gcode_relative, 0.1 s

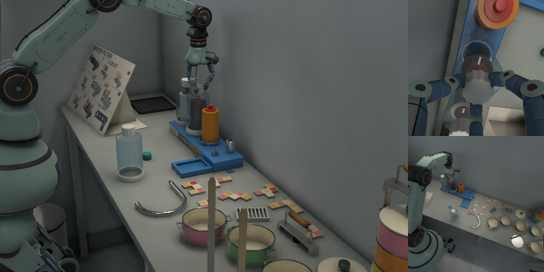R 600 60 219, 0 -1 -100, -98 22 0, 34, tips 0 -23 146, 24 13 147, -21 12 147. Base. Camera -88 -1579 777, 37 85 -39, 92 -39 1

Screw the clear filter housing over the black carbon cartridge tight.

G91 G1 X-0.3 Y0.3 Z-0.6 A0.0 B0.0 C-11.4 S18.4
M100 (index) -1.0 -0.3 -0.5
